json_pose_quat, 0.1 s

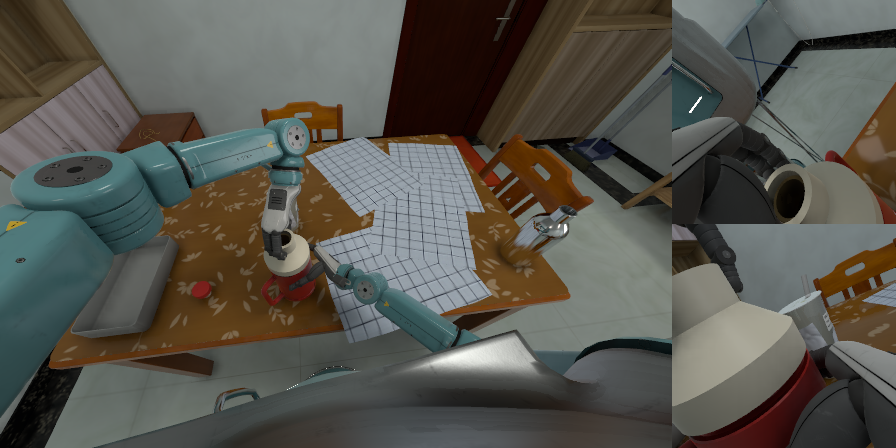R 420 35 122, 9 94 -33, 100 -10 0, 96, tips 15 -10 123, 21 109 121, 4 109 125. L 424 37 248, 0 0 -100, 94 -35 0, 53, tips 13 -13 124, 22 -82 125, 4 -81 125. Base. Head -13 52. Camera 116 -17 678, 60 -14 -79, -22 -97 0
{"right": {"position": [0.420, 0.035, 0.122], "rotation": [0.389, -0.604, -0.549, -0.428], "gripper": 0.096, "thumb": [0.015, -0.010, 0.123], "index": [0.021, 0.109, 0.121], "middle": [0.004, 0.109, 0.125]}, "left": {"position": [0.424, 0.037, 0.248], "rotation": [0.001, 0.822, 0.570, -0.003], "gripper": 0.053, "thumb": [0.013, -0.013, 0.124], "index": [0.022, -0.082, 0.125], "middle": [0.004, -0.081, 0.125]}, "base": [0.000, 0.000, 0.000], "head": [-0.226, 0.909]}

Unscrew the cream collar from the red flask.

{"right": {"rotation": [0.388, -0.604, -0.549, -0.428], "gripper": 0.089, "thumb": [0.014, 0.024, 0.124], "index": [0.020, 0.073, 0.126], "middle": [0.003, 0.080, 0.126]}, "left": {"position": [0.425, 0.038, 0.248], "rotation": [0.000, 0.920, 0.391, -0.003], "gripper": 0.061, "thumb": [0.014, -0.009, 0.124], "index": [0.021, -0.085, 0.125], "middle": [0.004, -0.084, 0.125]}}
